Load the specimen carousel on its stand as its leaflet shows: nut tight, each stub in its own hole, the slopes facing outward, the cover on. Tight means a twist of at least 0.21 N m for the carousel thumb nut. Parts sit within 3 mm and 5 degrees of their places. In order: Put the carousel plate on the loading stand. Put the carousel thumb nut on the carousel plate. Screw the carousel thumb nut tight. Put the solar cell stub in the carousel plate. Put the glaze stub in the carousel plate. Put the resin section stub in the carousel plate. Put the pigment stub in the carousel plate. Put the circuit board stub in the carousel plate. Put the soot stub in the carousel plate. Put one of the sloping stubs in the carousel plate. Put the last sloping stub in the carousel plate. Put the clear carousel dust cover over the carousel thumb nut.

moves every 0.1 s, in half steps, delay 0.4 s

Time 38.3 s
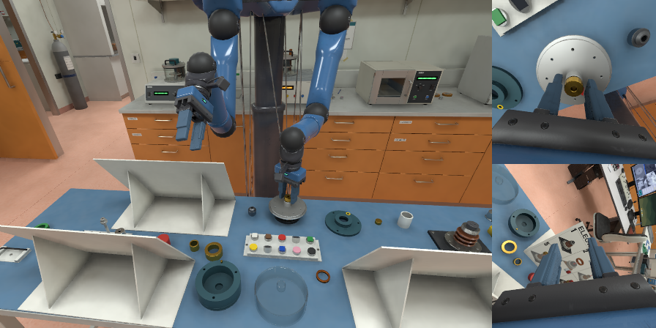C531 R463570383491560421461425447043e474597479 L531647425500600500424500565033e567596497

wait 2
L500498500500550500500
L500500500500600500500
L500500500500614500500
L500500500500616500500
L500500500500616500500
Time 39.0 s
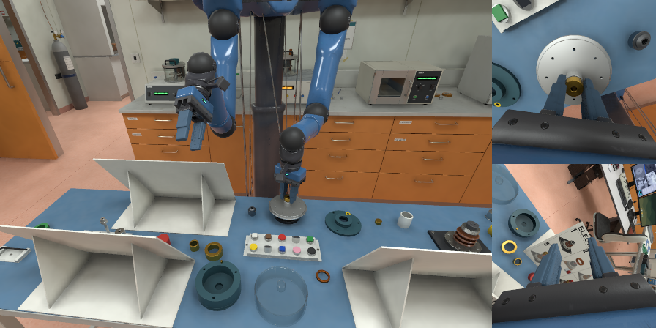C531 R463570383491560421461425447043e474597479 L531647425500600500434500575027e567596497

L500500500500616500500
L500500500500616500500
L500500500500618500500
L500500500500616500500
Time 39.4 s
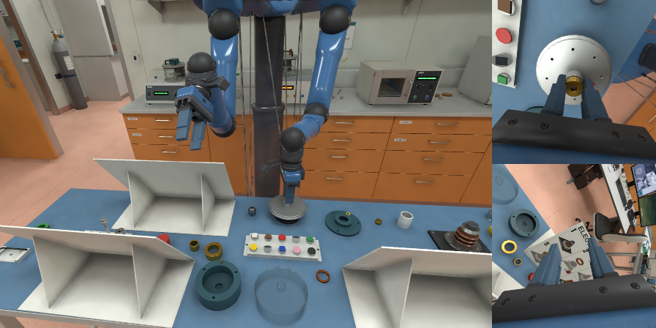C531 R463570383491560421461425447043e474597479 L531647425500600500516500599027e567596496

L500498500500616500500
L498498499500618500500
L498498499500618500500
L498498499500616500500
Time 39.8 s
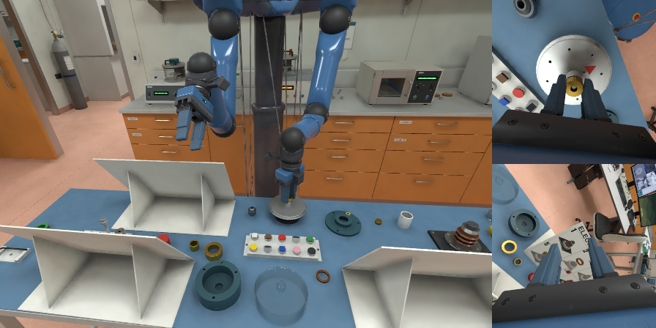C531 R463570383491560421461425447043e474597479 L531647425500600500587500549027e567596496

L498498499500616500500
L498500499500616500500
L498500499500616500500
L498500499500618500500
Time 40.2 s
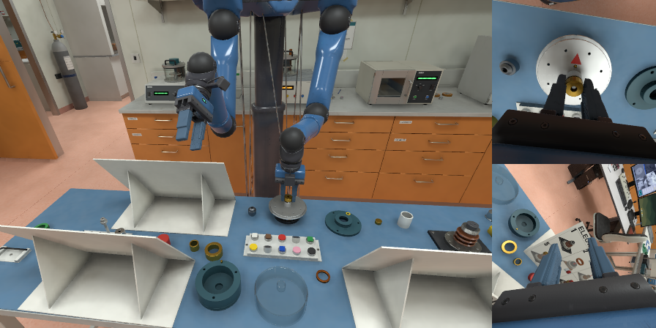C531 R463570383491560421461425447043e474597479 L531647425500600501593500462027e567596496

L498500499500618500500
L498500499500616500500
L498500499502616501500
L498500499502616501500
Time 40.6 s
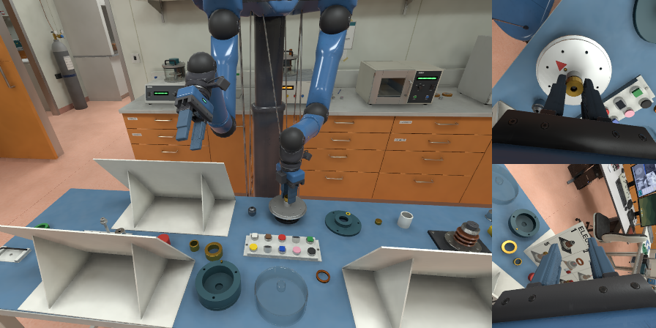C531 R463570383491560421461425447043e474597479 L531647425501600500528500404027e567596496

L498500499500618500500
L497500500500618500500
L497500500500616500500
L499500502500616500500
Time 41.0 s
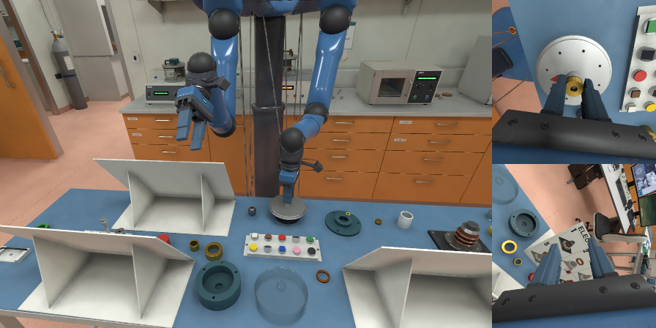C531 R463570383491560421461425447043e474597479 L531647425500600500443500418027e567596496

L500500500500608500514
L500498500500568500510
hold
hold
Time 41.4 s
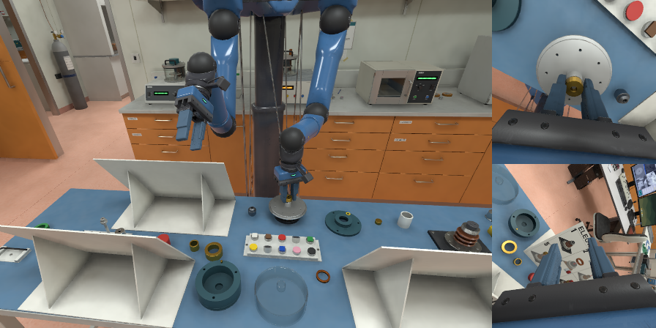C531 R463570383491560421461425447043e474597479 L531647425500600500400500494027e567596496

L500500500500492500500
L499500502500450500500
L499500502500406500500
L500500500500388500500
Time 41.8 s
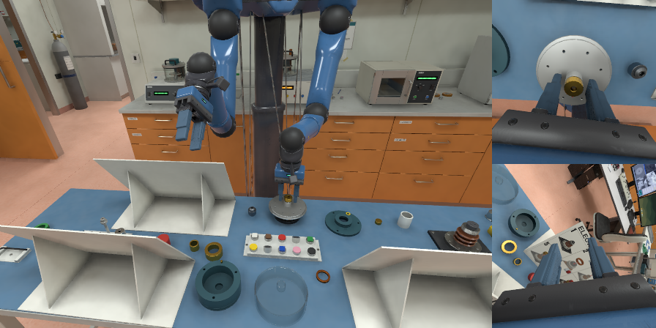C531 R462570383491560421461425447043e474597479 L531647425500600500403500523041e567596496

L500500500500384500500
L502500501500382500500
L502500501500382500500
L500500500500384500500
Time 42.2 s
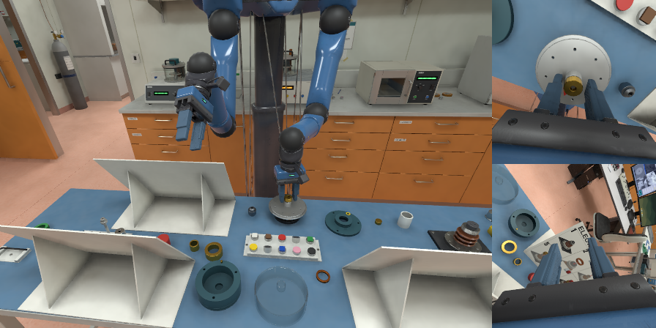C531 R463570383491560421461425447043e474597479 L531647425500600500406500465037e567596496

L500498500500384500500
L500498500500384500500
L500500500500384500500
L499500502500384500500
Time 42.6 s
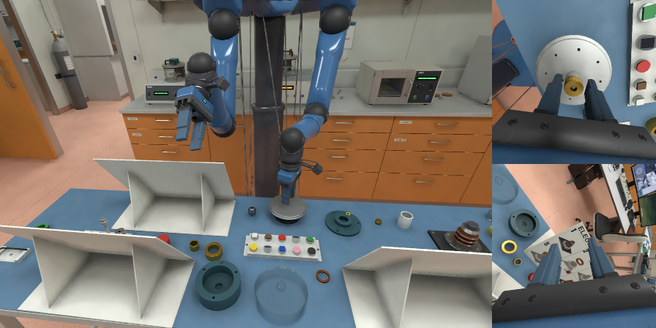C531 R463570383491560421461425447043e474597479 L531647425500600500469500405037e567596496

L499500502500382500500
L502500501500384500500
L500498500500384500500
L500498500500382500500
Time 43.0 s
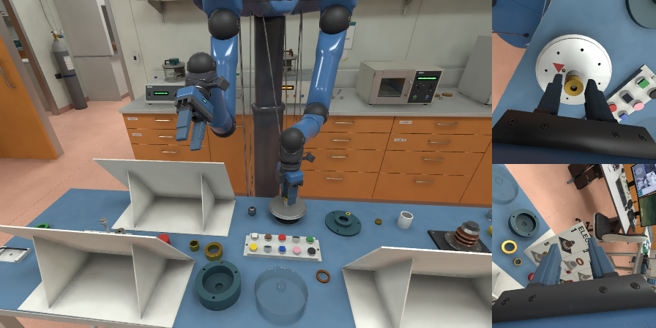C531 R463570383491560421461425447043e474597479 L531647425500600500555500417037e567596496

L500500500500384500500
L500500500500384500500
L500500500500384500500
L500500500500384500500
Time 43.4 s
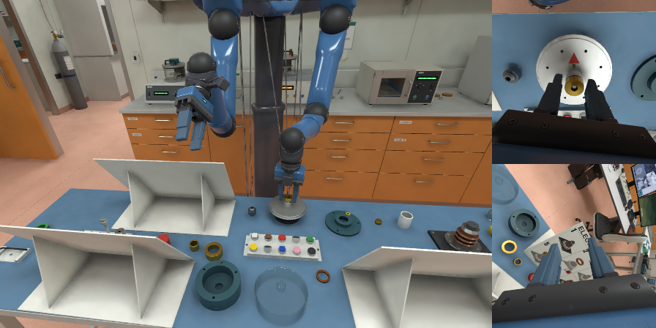C531 R463570383491560421461425447043e474597479 L531647425500600500600500491037e567596496

L500500500500384500500
L500498500499384502500
L500498500499382502500
L502500501500382500500
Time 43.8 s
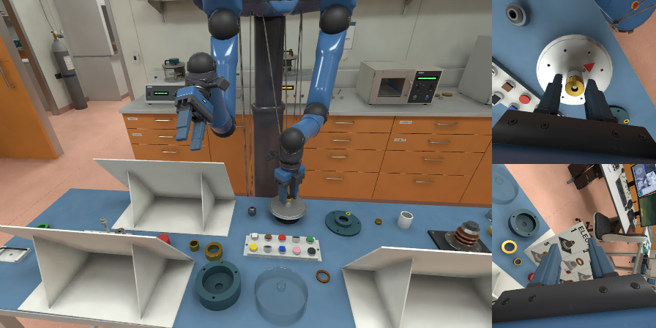C531 R463570383491560421461425447043e474597479 L531647425500600500569500572037e567596496

L502500501501384498500
L499500502500384500500
L499498502500392500486
L500500500500434500500
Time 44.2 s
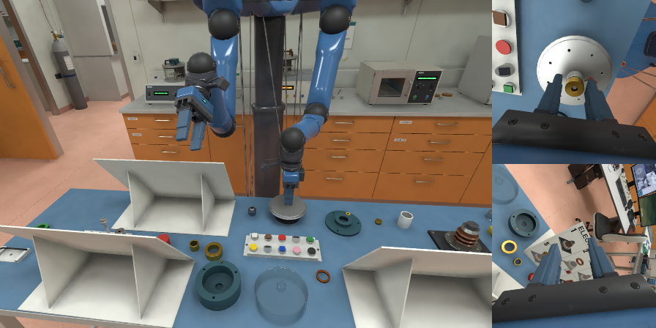C531 R463570383491560421461425447043e474597479 L531647425499600500486500599037e567596496

L500500500500478500500
hold
hold
hold
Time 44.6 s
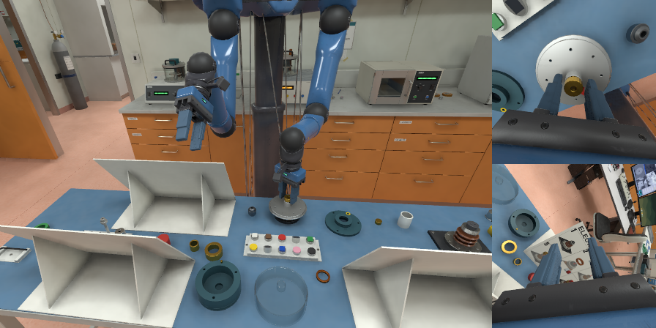C531 R463570383491560421461425447043e474597479 L531647425500600500424500565036e567596496

L500498500500500500494
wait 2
L500498500500546500500
L500498500500592500500
L500498500500606500500
L500498500500608500500
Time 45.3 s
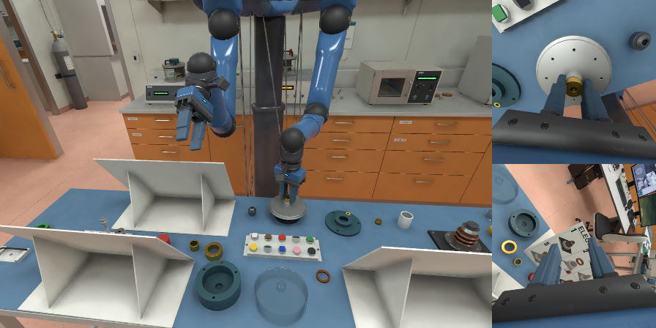C531 R463570383491560421461425447043e474597479 L531647425500600500423500564027e567596496

L500498500500608500500
L500498500500608500500
L500498500500608500500
L501498498500610500500
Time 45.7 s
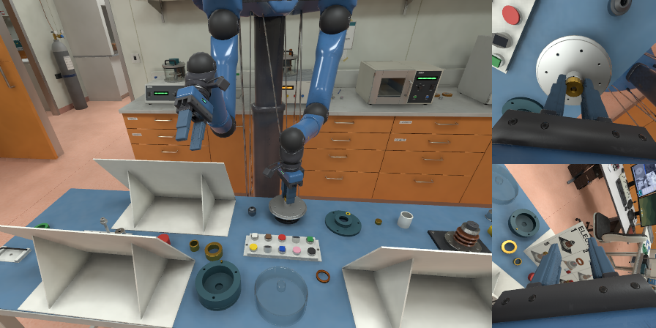C531 R463570383491560421461425447043e474597479 L531647425500600500488500599027e567596496

L501498498500610500500
L501498498500608500500
L500498497500608500500
L500498497500608500500
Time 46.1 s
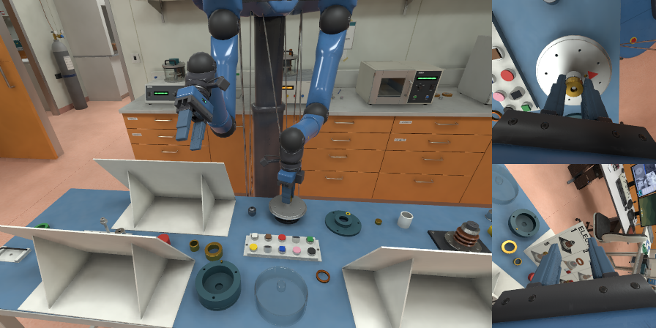C531 R463570383491560421461425447043e474597479 L531647425500600500566500575027e567596496

L500498497500608500500
L500498497500608500500
L498498499500608500500
L498498499499608502500
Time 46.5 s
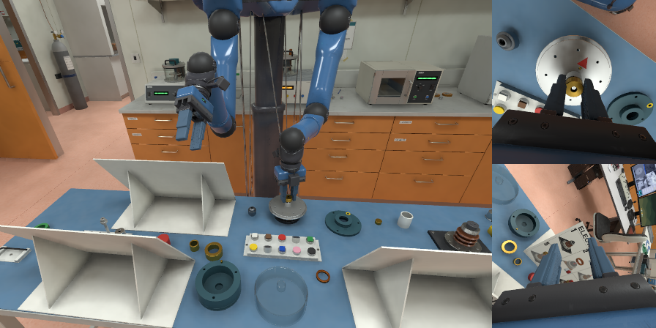C531 R463570383491560421461425447043e474597479 L531647425500600500600500502027e567596496

L498498499499608502500
L498498499500608500500
L498498499500608500500
L498498499500610500500
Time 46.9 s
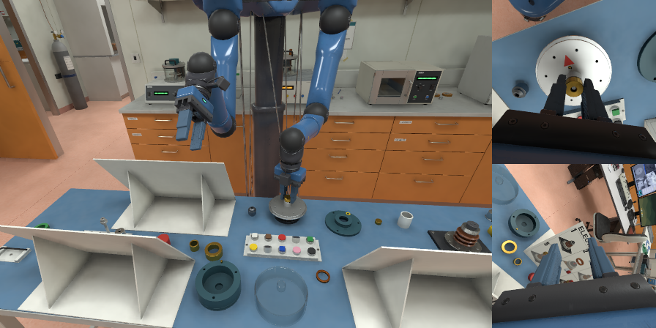C531 R463570383491560421461425447043e474597479 L532648425500600500569500428027e567596496

L497498500500610500500
L497498500500608500500
L497498500500608500500
L497498500500608500500
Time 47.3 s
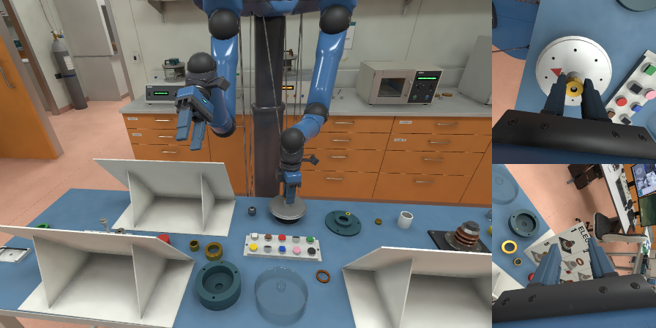C531 R463570383491560421461425447043e474597479 L532648425501600500493500400027e567596496

L497498500500608500500
L499498502500608500500
L499498502500608500500
L499498502500602500514
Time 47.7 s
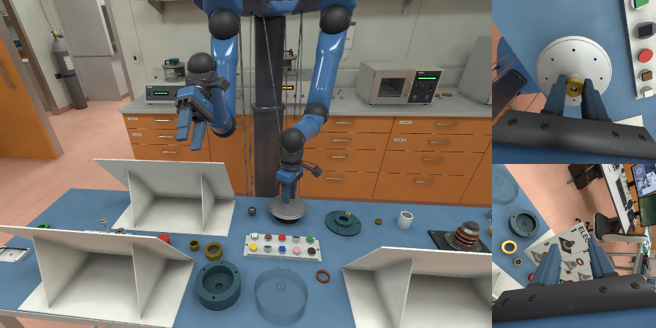C531 R463570383491560421461425447043e474597479 L531648425500600499421500438027e567596496

L499498502500562500510
L499498502500520500500
hold
hold
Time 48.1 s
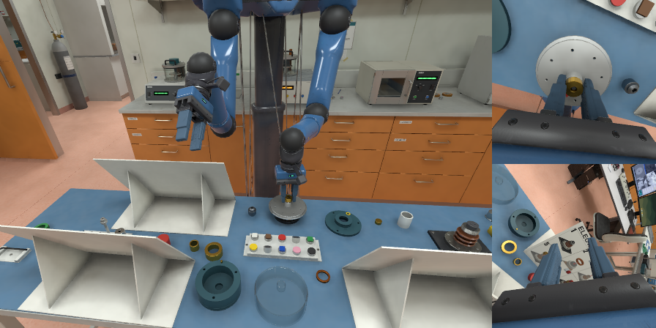C531 R463570383491560421461425447043e474597479 L531648425500600499401500515027e567596497

hold
hold
hold
L500500500501492498500
L502500501501452498500
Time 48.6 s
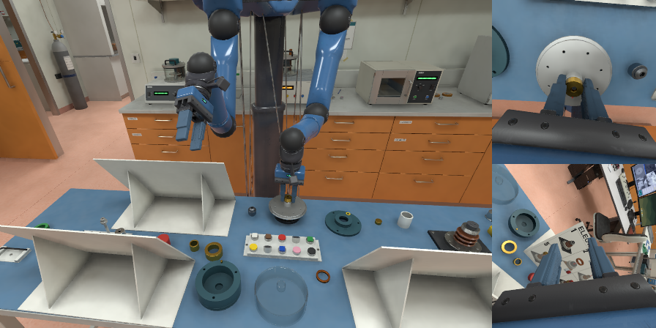C531 R463570383491560421461425447043e474597479 L531648425500600499403500523027e567596497

L502500501500406500500
L500500500500386500500
L500500500500384500500
L500500500500384500500
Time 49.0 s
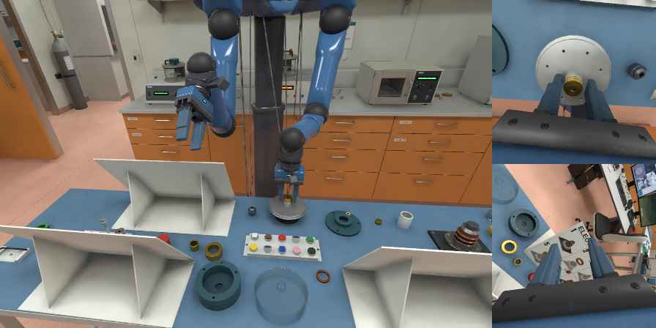C531 R463570383491560421461425447043e474597479 L531647425500600500401500516037e567596496

L500500500500384500500
L500498500500384500500
L502498501500384500500
L502500501500384500500
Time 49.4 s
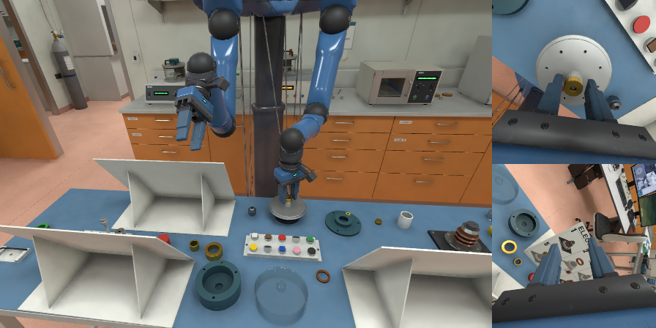C531 R463570383491560421461425447043e474597479 L531648425500600500423500436037e567596496

L500500500500384500500
L499500502500384500500
L499500502500382500500
L500500500500382500500
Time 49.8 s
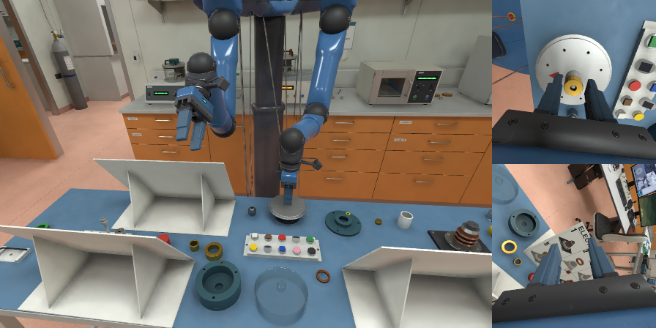C531 R463570383491560421461425447043e474597479 L531648425500600500502500400037e567596496

L500498500500384500500
L500498500500384500500
L500500500500384500500
L500500500500384500500
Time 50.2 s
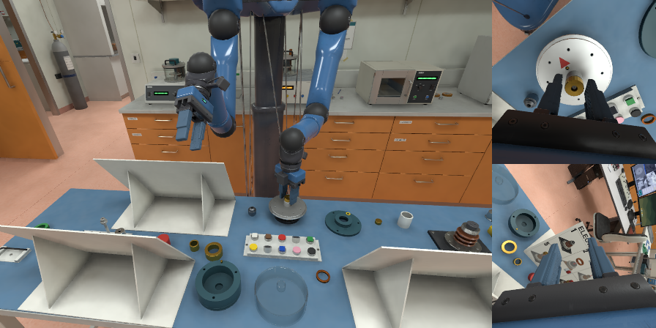C531 R463570383491560421461425447043e474597479 L531648425500600500580500440037e567596496

L500500500500384500500
L500498500500384500500
L500498500500384500500
L500500500500382500500
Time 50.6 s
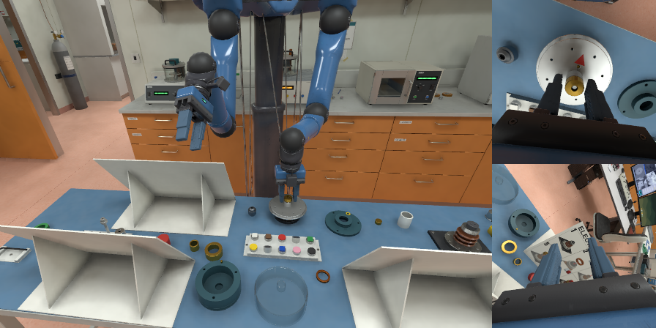C531 R463570383491560421461425447043e474597479 L531648425500600500597500524037e567596496

L502500501500382500500
L502500501499384502500
L500500500500384500500
L500500500500384500500
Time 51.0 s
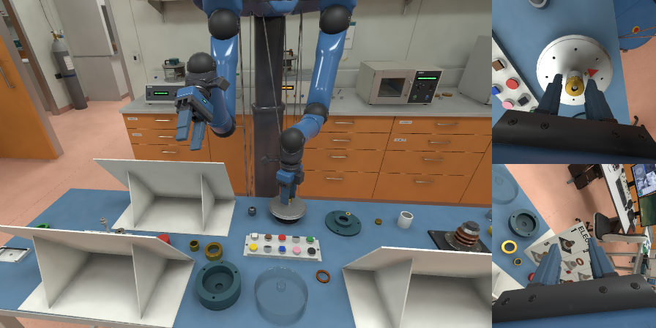C531 R463570383491560421461425447043e474597479 L531648425500600500542500591037e567596496

L499498502500392500486
L499498502500434500500
L500500500500478500500
hold
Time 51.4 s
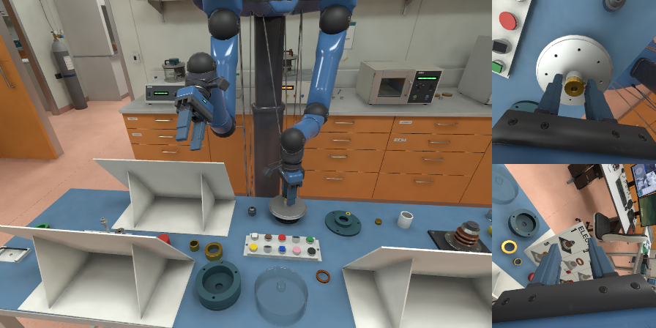C531 R463570383491560421461425447043e474597479 L531648425500600500455500589037e567596496

hold
hold
L500500500500500500494
hold
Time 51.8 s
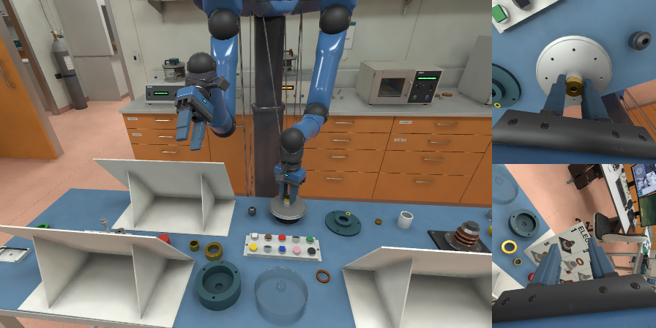C531 R463570383491560421461425447043e474597479 L531647425500600500423500564027e567596496

hold
L500500500500550500500
L500500500500600500500
L500500500500614500500
L500500500500616500500
L500500500500618500500
L500500500500618500500
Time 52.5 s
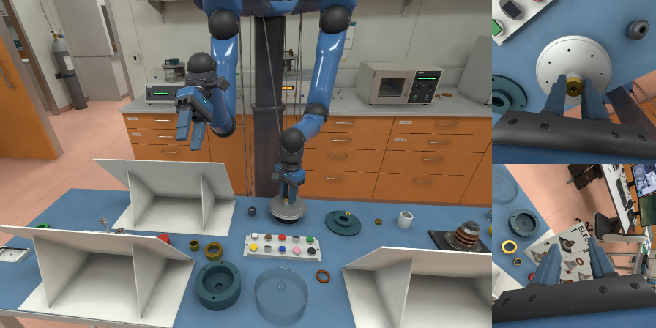C531 R463570383491560421461425447043e474597479 L531648425500600500452500588027e567596496

L500500500500616500500
L501500498500616500500
L501500498500616500500
L501500498500616500500
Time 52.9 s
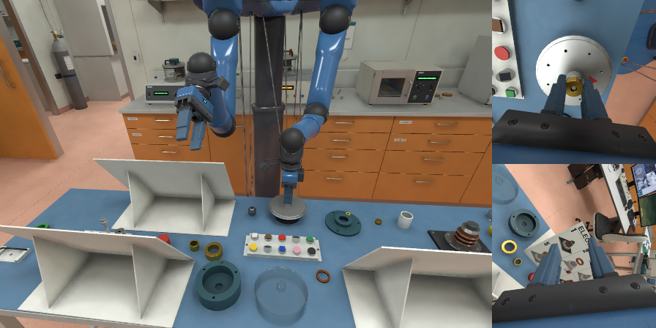C531 R463570383491560421461425447043e474597479 L531648425500600500528500596027e567596496

L500500497500616500500
L500500497500616500500
L498500499500618500500
L498500499500618500500
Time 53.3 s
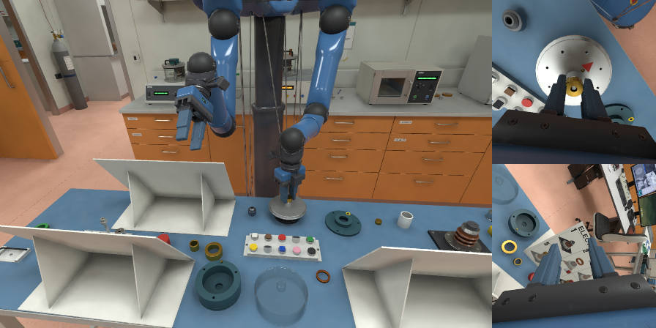C531 R463570384491560421461425447043e474597479 L531648425500600500592500539027e567596496

L498500499500616500500
L498500499502616501500
L498500499502616501500
L498500499499618502500
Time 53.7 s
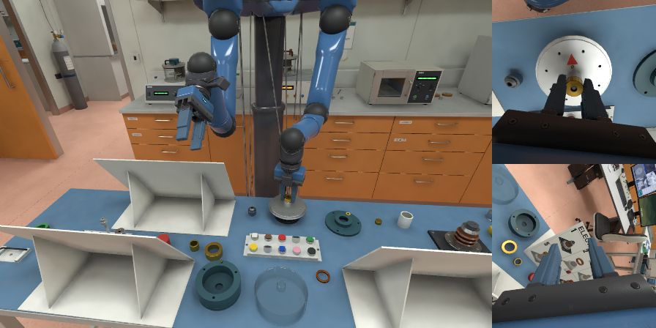C531 R463570383491560421461425447043e474597479 L531648425501600500582500442027e567596496

L498500499499618502500
L497500500500616500500
L497500500500616500500
L497500500500616500500
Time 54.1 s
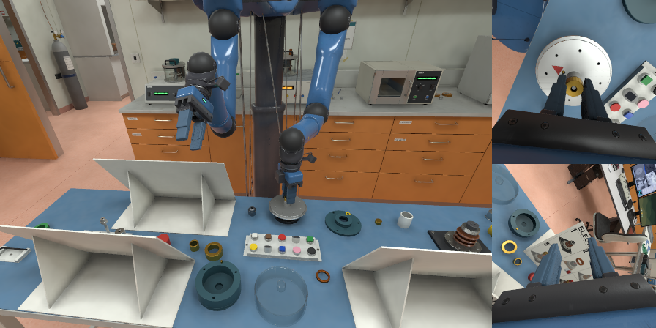C531 R463570383491560421461425447043e474597479 L532648425501600500506500400027e567596496

L497500500500616500500
L497500500500618500500
L499500502500618500500
L499500502500608500514
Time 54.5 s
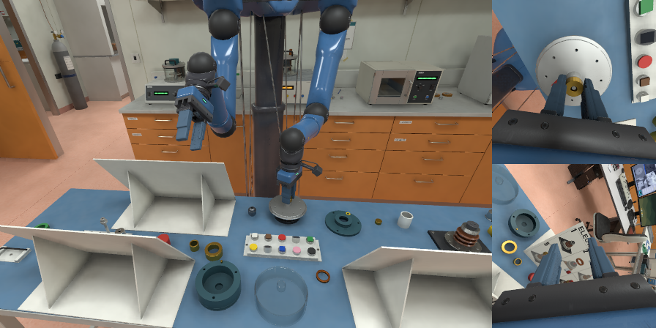C531 R463570383491560421461425447043e474597479 L531648425501600500434500425027e567596496

L499500502500566500511
L499500502500522500500
hold
hold
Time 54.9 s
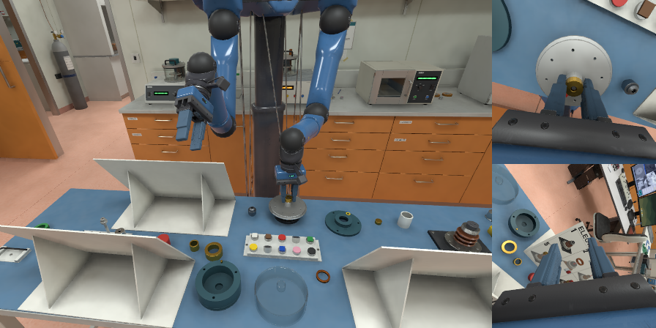C531 R463570383491560421461425447043e474597479 L531648425500600499401500514027e567596497

hold
L500500500500492500500
L500500500500454500500
L500500500500414500500
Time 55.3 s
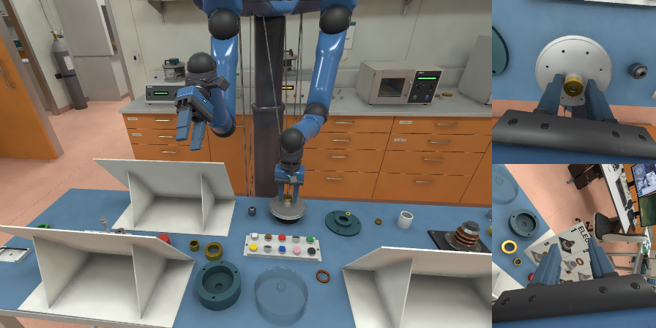C531 R463570383491560421461425447043e474597479 L531648425500600499403500523038e567596497

L500498500500396500500
L500498500500392500500
L502500501500392500500
L502500501500394500500
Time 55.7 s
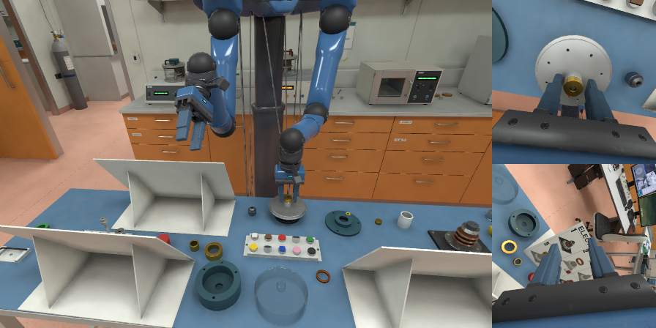C531 R463570383491560421461425447043e474597479 L531648425500600500401500489038e567596497

L500500500500392500500
L500498500500392500500
L500498500500392500500
L500500500500392500500
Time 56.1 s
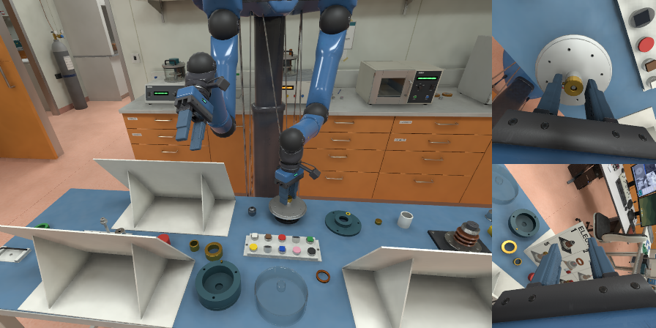C531 R463570383491560421461425447043e474597479 L531648425500600500441500420038e567596497

L500500500500392500500
L500500500500392500500
L500500500500394500500
L500500500500392500500
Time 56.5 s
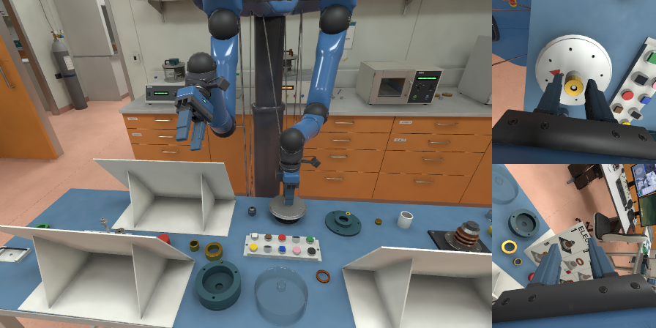C531 R463570383491560421461425447043e474597479 L531648425500600500520500402038e567596496

L500498500500392500500
L500498503500392500500
L499500502500392500500
L500500500500394500500
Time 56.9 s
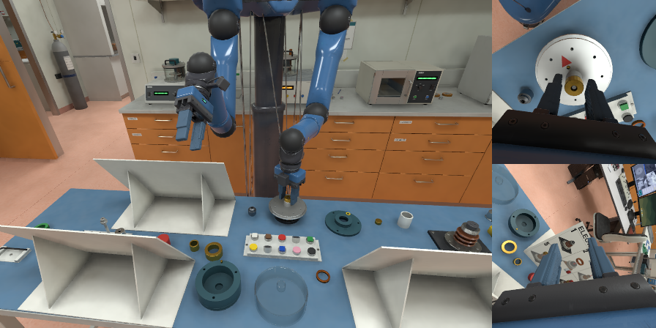C531 R463570383491560421461425447043e474597479 L531648425500600500586500448038e567596496

L500498500499394502500
L500500500499392502500
L502500501500392500500
L500500500500400500486
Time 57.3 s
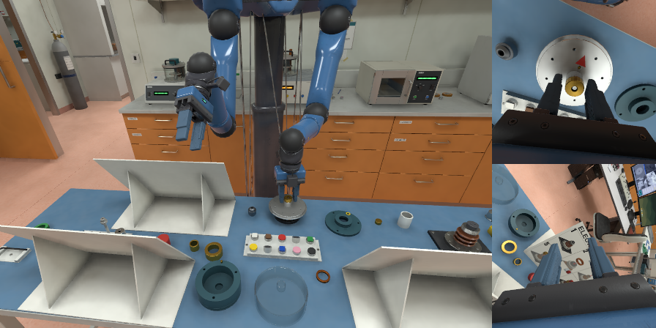C531 R463570383491560421461425447043e474597479 L531648425500600500596500528038e567596496

L500500500500438500500
hold
L500498500500496500500
L500498500500500500493
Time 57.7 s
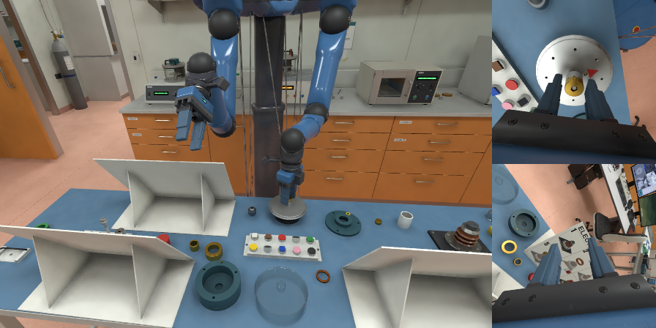C531 R463570383491560421461425447043e474597479 L531648425500600500546500589038e567596496

hold
hold
hold
L500498500500546500500
